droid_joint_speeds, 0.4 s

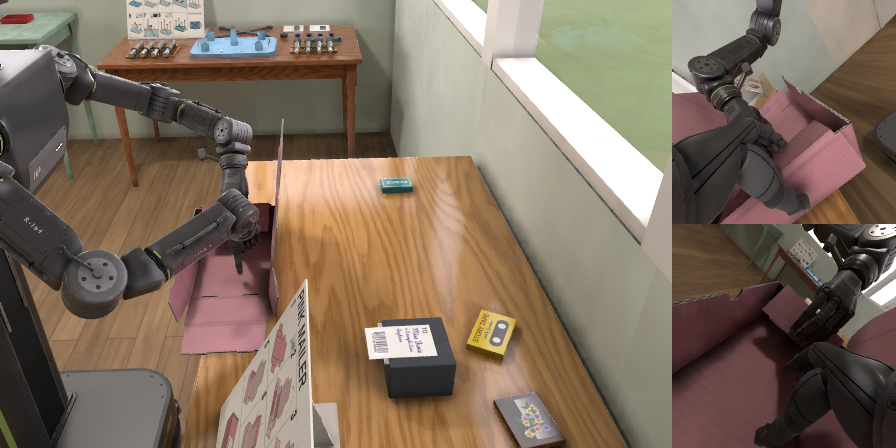R joints 48 25 -60 87 78 -68 -47, 486 -16 808, 0 0 -100, -3 100 0, 51, tips 12 -6 103, 13 77 107, 5 37 62, -9 34 55, -18 33 50. L joints 46 47 -61 102 92 -60 -49, 454 102 839, 1 -11 -99, -3 99 -11, 62, tips 12 -2 105, 18 -76 105, 4 -77 105, -10 -77 102, -23 -78 90. Torso joints 701. Base. Camera 664 -1098 1567, 3 85 -53, 100 -4 -1

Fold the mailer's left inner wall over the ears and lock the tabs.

[0.42, 0.32, -0.26, 0.60, 0.28, 0.03, 0.52, 0.25, 0.003, -0.011, 0.002, -0.002, 0.032, -0.007, 0.000, 0.000, 0.000, 0.000, 0.000, 0.000, 0.000, 0.000, 0.000, 0.00, 0.00, 0.00, 0.01, 0.00, 0.00, 0.00, 0.26, 0.000, 0.000, 0.000, 0.000, 0.000, 0.000, 0.001, 0.002, 0.001, 0.000, 0.000, 0.000, 0.000, 0.000, 0.000, 0.000, 0.000, 0.000, 0.000]
